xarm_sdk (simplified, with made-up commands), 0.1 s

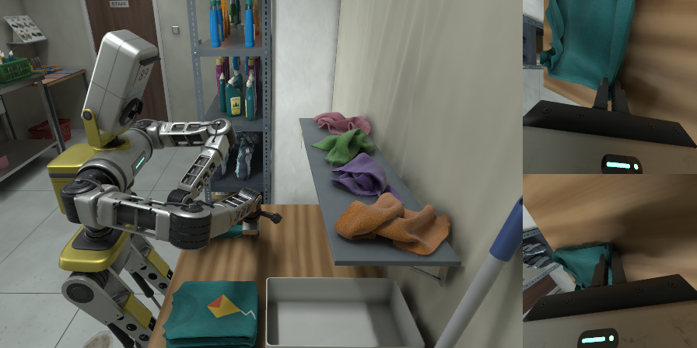R 442 26 854, 0 47 -88, -1 -88 -47, 8. L 293 21 856, 25 46 -85, 0 -88 -47, 8. Base. Camera 497 -945 1559, -2 89 -45, 100 2 -1
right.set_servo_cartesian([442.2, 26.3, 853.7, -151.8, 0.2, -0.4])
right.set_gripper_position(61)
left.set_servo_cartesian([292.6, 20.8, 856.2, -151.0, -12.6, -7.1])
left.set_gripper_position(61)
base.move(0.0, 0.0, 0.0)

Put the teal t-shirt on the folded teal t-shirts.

right.set_servo_cartesian([443.0, 27.6, 858.8, -152.8, 0.0, -0.4])
right.set_gripper_position(51)
left.set_servo_cartesian([292.4, 22.9, 859.3, -152.2, -12.4, -6.8])
left.set_gripper_position(33)
base.move(-0.1, 0.0, 0.0)
